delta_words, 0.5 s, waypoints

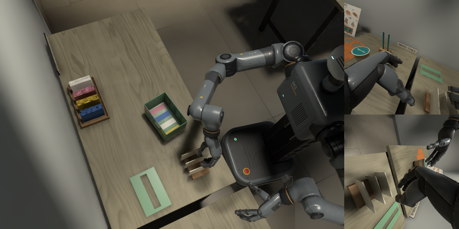R 198 1166 320, -48 84 -24, 67 18 -72, 20, tips 17 29 124, 25 65 125, 6 65 125, -14 66 121. L 346 1117 144, -64 67 38, 43 -10 90, 96, tips 17 13 122, 29 -106 124, 6 -107 125, -18 -107 121. Base. Camera 2158, 5 91 40, 100 -6 0

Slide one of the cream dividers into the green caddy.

R right 2 down 6 near 23 tipnear 6 cw 10 tipright 6 open 1t501499500i500500500m500500500r499500500 L right 0
